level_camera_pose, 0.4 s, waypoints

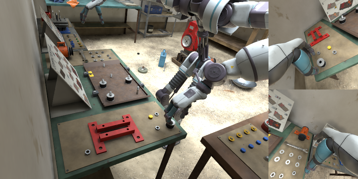R -271 350 1341, 0 100 0, -95 0 -31, 119, tips 21 -14 152, 30 130 154, 6 130 155. L 259 530 572, 0 100 0, 89 0 45, 56, tips 22 -20 153, 34 -96 155, 9 -96 154. Base. Camera 608, 7 57 82, 99 -12 0
R432588585500600500405500469119t500500500i500500500m500500500 L565633393500600500589500545056t500500500i500500500m500500500 B500500500

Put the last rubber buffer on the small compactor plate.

L563643398500600500589500545056
